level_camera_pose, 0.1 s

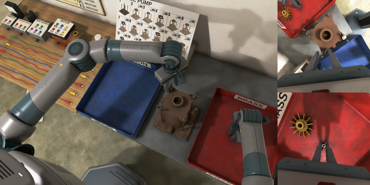R 314 1139 279, 0 100 0, -2 0 -100, 16. L 32 934 461, 0 100 1, -84 1 -55, 42. Base. Camera 1980, -11 90 42, 99 12 0
R579785320500600500498500400016 L508733365500600501416501445042 B500500500

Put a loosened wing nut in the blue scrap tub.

R579785320500600500498500400000 L507735366500600500405500468042
